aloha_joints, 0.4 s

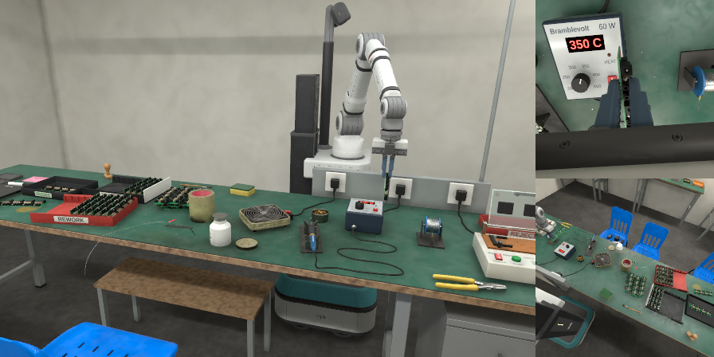R joints 72 28 100 0 51 20, 229 -511 196, 0 -1 -100, 100 -3 0, 8. Torso joints 466. Base. Camera 178 -1832 569, -26 92 -30, 96 27 0
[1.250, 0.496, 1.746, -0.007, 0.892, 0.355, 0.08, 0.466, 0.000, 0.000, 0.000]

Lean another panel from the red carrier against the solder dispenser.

[1.250, 0.495, 1.747, -0.007, 0.891, 0.356, 0.00, 0.466, 0.043, 0.000, 0.001]
